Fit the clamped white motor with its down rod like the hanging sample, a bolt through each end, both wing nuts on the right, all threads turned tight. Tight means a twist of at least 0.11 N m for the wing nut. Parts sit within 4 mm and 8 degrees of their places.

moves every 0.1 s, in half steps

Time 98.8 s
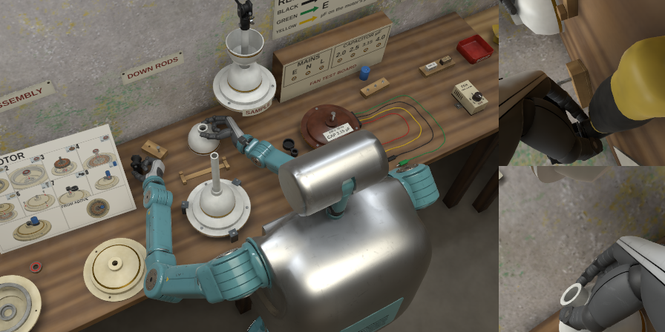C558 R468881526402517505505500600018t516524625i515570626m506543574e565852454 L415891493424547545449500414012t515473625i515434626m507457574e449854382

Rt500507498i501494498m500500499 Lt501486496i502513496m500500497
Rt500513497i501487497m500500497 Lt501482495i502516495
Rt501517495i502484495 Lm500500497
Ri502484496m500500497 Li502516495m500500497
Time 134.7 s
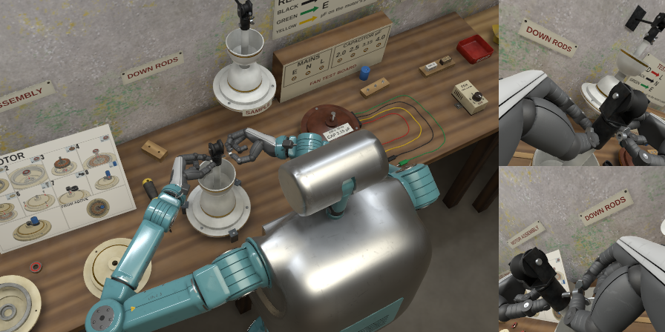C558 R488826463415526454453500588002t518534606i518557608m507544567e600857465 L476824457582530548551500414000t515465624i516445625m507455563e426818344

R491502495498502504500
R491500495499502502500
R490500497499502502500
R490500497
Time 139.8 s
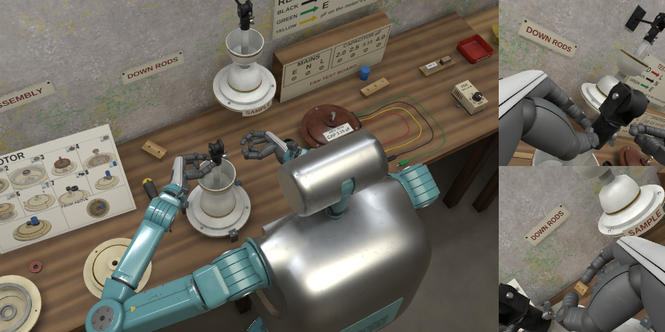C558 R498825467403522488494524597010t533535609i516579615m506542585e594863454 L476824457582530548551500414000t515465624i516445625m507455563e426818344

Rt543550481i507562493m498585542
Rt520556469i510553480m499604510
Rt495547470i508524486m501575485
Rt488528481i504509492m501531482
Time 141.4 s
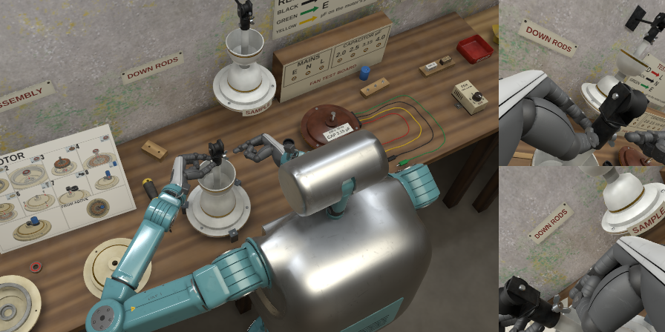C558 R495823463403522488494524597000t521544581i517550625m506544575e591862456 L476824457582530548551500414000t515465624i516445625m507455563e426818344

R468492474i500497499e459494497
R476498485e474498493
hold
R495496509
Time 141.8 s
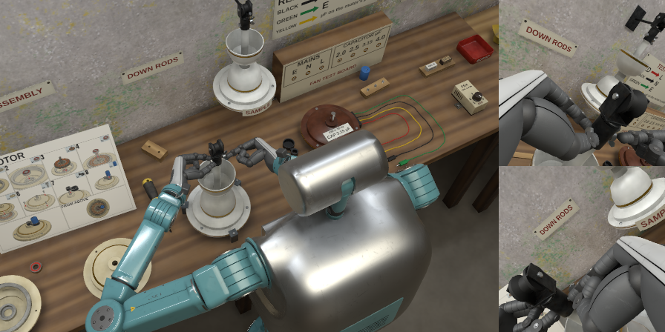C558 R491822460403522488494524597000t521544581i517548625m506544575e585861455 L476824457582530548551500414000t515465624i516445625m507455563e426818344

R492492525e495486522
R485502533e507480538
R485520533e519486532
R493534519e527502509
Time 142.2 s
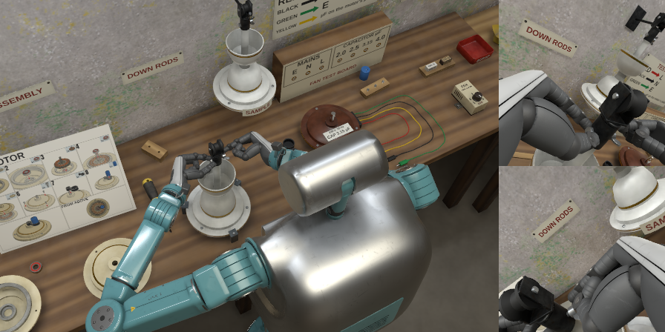C558 R488824466403522488494524597000t521544580i518546624m506544575e586858461 L476824457582530549551500414000t516465624i516445625m507455563e426818344

R502542496e530516486
R512534477i500503501e524518476
R519514463i500502501e512516477
R521488464e496508487
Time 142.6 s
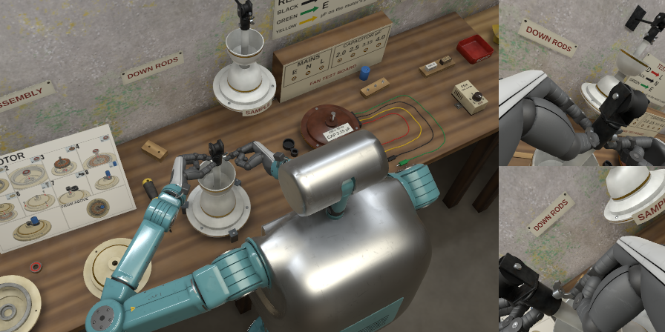C558 R490829461403522488494524597000t521544581i517551626m506544575e591861457 L476824457582530548551499414000t515465624i516445625m507455563e426818344

R516466474e477498497
R504458493i500498499e469488508
R494458515i500498499e468482517
R486474531i500498499e480484521
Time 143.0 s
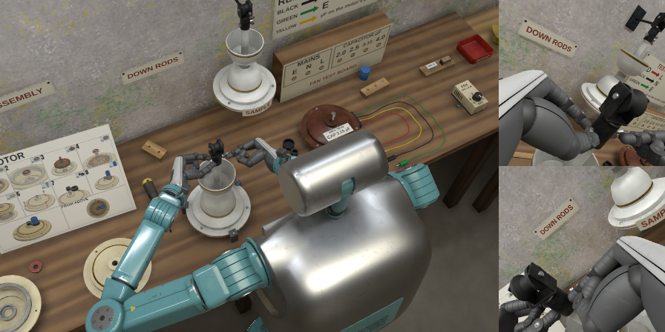C558 R490821460403522488494524597000t521544580i518545624m506544575e585859458 L476824457582530548551500414000t516465624i516445625m507455563e426818344

R481496542
R484522535i500502501
R492540520i499505502
R503544499
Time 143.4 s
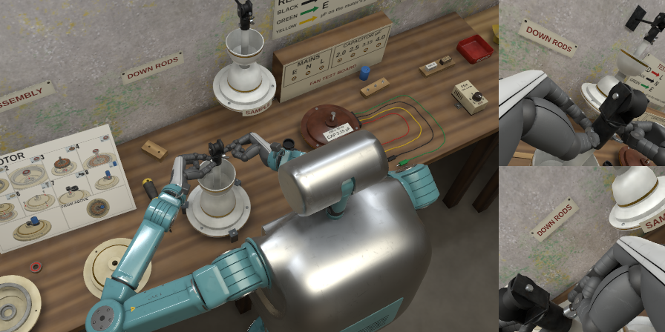C558 R487826466403522488494524597000t521544580i518546624m506544575e587859460 L476824457582530549551500414000t516465624i516445625m507455563e426818344

R512536477
R518514465i499503501e515514481
R520490461i499500500e499506488
R516470474i500499500e480496499
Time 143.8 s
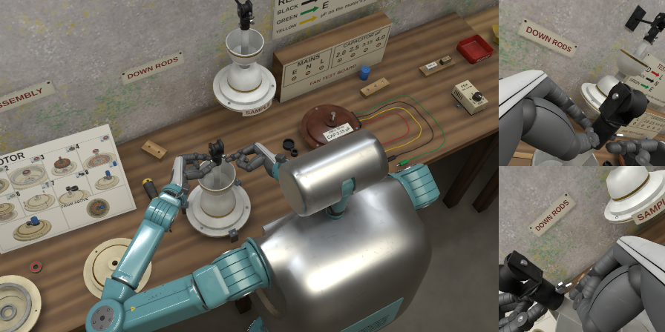C558 R491827459403522488494524597000t521544580i517550625m506544575e590861456 L476824457582530548551500414000t515465624i516445625m507455563e426818344

R506458492e469488508
R494460515e468484517
R485472533i500499500e478482520
R481496540e495490518
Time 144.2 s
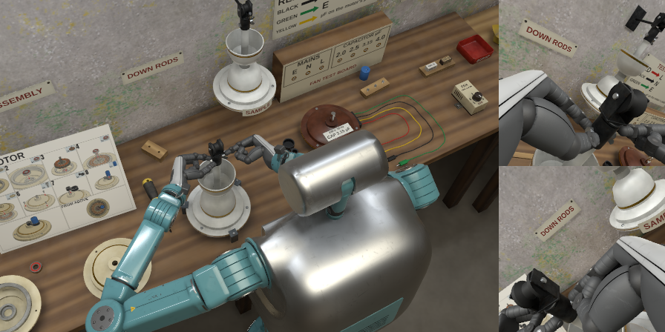C558 R489821462403522488494524597000t521544580i517547624m506544575e584859458 L476824457582530549551500414000t516465624i516445625m507455563e426818344

R483520536e513498509
R492538520e527510496
R503544499e531516484
R511536479i499503501 Lt501487496
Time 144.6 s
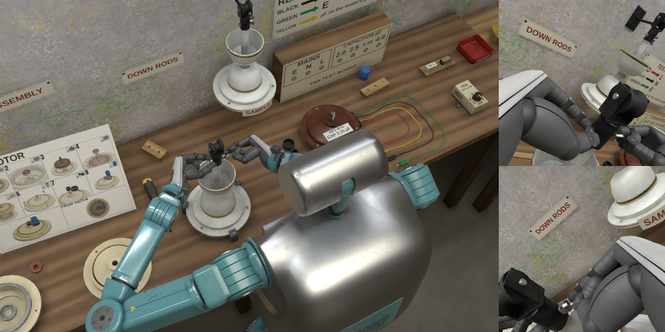C558 R488828465403522488494524597000t521544580i517546624m506544575e588860458 L476824457582530548551500414000t516465624i516445625m507455563e426818344

R518518465i499504501
R519492463
R516470470
R506458489i500502501
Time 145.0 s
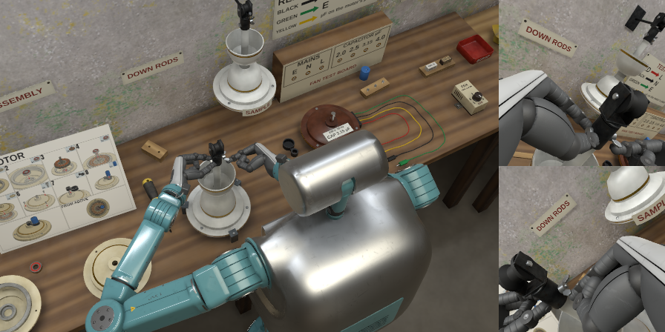C558 R491826458403522488494524597000t521544580i517548625m506544575e588862454 L476824457582530548551499414000t515465624i516445625m507455563e426818344

R496456512e467480521
R487472529e479480527
R481492542i500501500e495486522
R483518536e513498509
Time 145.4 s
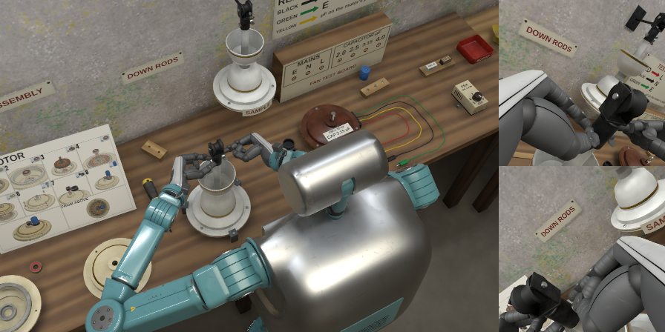C558 R488821464403522488494524597000t521544580i518546624m506544575e584858458 L476824457582530549551500414000t516465624i516445625m507455563e426818344

R490538524e526508498
R502544501i499503501
R513538480i499504501
R518518466i499504501
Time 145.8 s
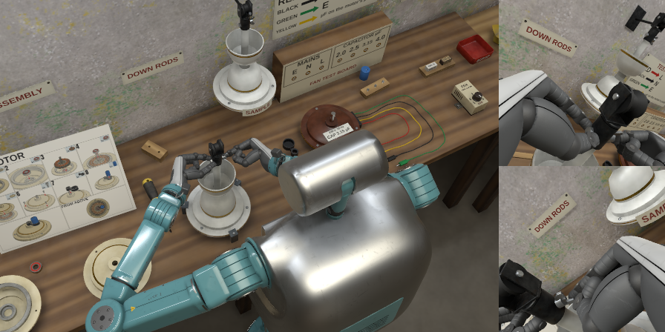C558 R488829463403522488494524597000t521544580i517547624m506544575e589861456 L476824457582530548551499414000t515465624i516445625m507455563e426818344

R519496463i499504501
R515472472i499505501
R506458488e469488508
R497458510e468482522
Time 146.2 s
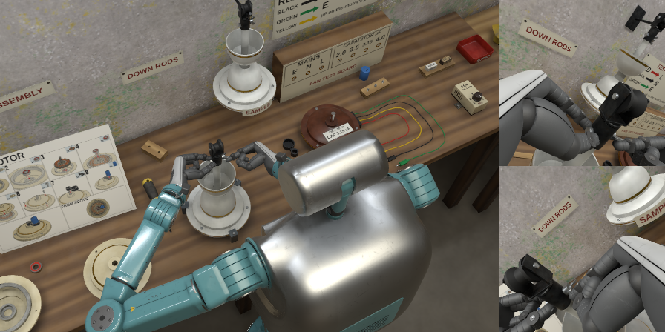C558 R490823458403522488494524597000t521544580i517549625m506544575e586862454 L476824457582530548551499414000t515465624i516445625m507455563e426818344

R489468530e476482524
R484490539e493488519
R482516538e511496513
R490536524
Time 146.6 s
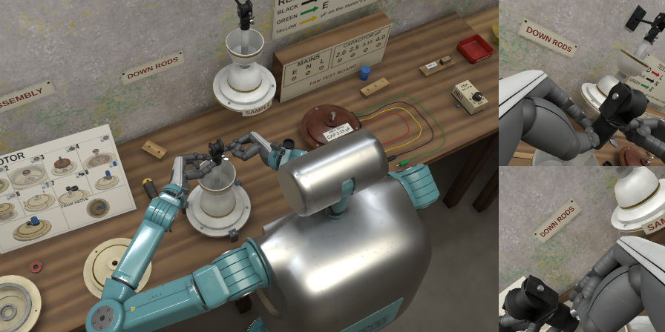C558 R487823465403522488494524597000t521544580i517547624m506544575e584859458 L476824457582530549551500414000t516465624i516445625m507455563e426818344

R498546504
R509538482i499506502
R518520466i499507502
R518494465i499504501
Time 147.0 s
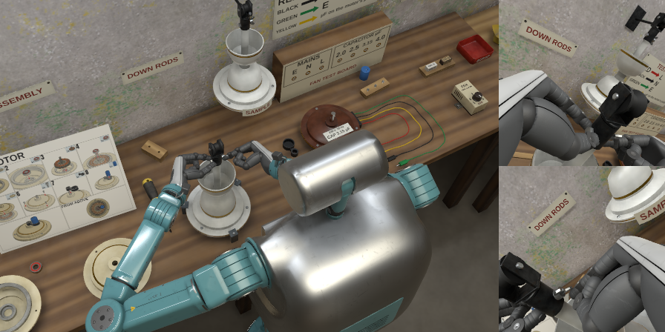C558 R489829461403522488494524597000t521544580i517552626m506544575e589862454 L476824457582530548551500414000t515465624i516445625m507455563e426818344

R515474476i500499500e485498499
R508472488i500497499
hold
hold
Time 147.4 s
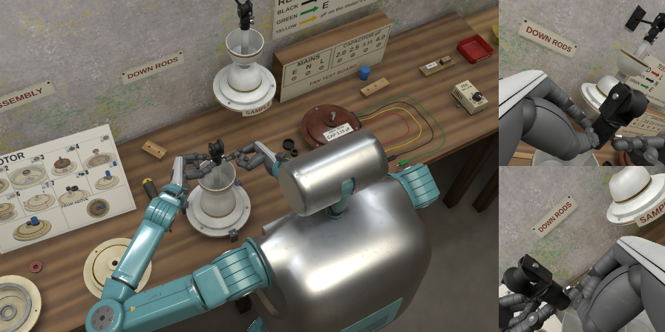C558 R490825459403522488494524597000t521544580i517549625m506544575e586862454 L476824457582530549551500414000t515465624i516445625m507455563e426818344

Ri500499500
hold
hold
hold
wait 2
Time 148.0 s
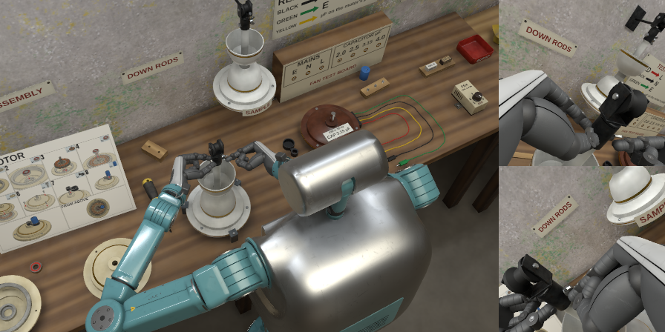C558 R490825459403522488494524597000t521544580i517547624m506544575e586862454 L476824457582530549551500414000t515465624i516445625m507455563e426818344

R507506504
R514510507
R528508512
R538504518
